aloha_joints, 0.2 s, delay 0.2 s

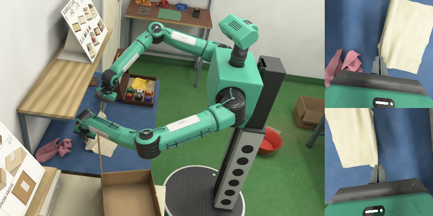R joints 100 11 -126 74 -75 50 -24, 708 -31 883, 17 12 -98, 98 -16 15, 2. L joints 76 30 -90 64 96 -63 -68, 747 174 837, 9 -33 -94, -98 12 -13, 2. Torso joints 645. Base. Camera 417 1350 2007, -3 -79 -61, -99 -6 13
[1.322, 0.523, -1.576, 1.117, 1.676, -1.100, -1.186, 0.02, 1.747, 0.196, -2.196, 1.298, -1.301, 0.871, -0.414, 0.02, 0.645, 0.000, 0.000, 0.000]

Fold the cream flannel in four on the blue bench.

[1.345, 0.609, -1.602, 1.289, 1.602, -1.047, -1.091, 0.03, 1.803, 0.206, -2.212, 1.435, -1.436, 0.847, -0.193, 0.03, 0.644, 0.000, 0.000, 0.000]
